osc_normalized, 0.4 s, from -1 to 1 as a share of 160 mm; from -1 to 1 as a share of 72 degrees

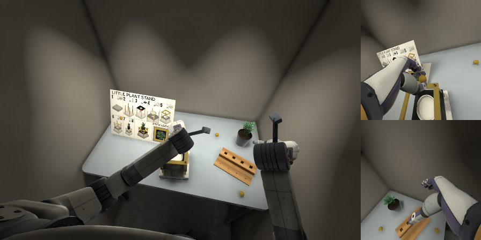R 498 -270 1161, 64 6 -76, 9 -100 0, 96, tips 15 -12 123, 21 106 124, 4 106 125, -13 107 122, -28 104 102. L 555 87 1049, 24 -7 -97, -87 -45 -18, 17, tips 15 -29 124, 24 -61 126, 7 -61 125, -9 -40 60, -20 -37 58. Base. Camera 127 15 1648, 65 13 -75, 19 -98 0

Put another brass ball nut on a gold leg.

[0.000, 0.000, 0.000, 0.000, 0.000, 0.000, -1.00, 0.000, 0.000, 0.000, 0.000, 0.000, 0.000, 0.000, 0.000, 0.000, 0.000, 0.000, 0.000, 0.000, 0.000, 0.000, -0.057, 0.458, -0.067, 0.036, 0.150, 0.095, 0.96, 0.000, 0.000, 0.000, 0.000, 0.000, 0.000, 0.000, 0.000, 0.000, 0.000, 0.000, 0.000, 0.000, 0.000, 0.000, 0.000, 0.000, 0.000]
